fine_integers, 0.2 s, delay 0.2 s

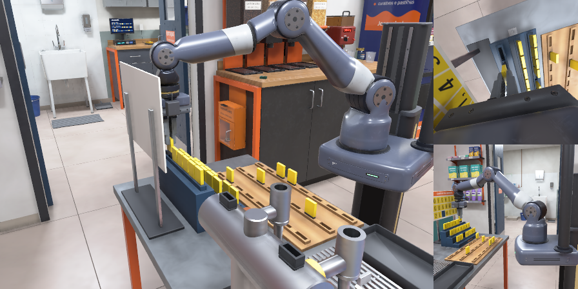R 604 -303 970, 1 1 -100, -97 26 0, 7. Base. Camera 1112 414 1281, -65 -68 -35, -72 69 -1
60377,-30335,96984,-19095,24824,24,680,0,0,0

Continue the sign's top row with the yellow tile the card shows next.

60349,-30404,96138,-19095,24824,19,0,9,-12,-4
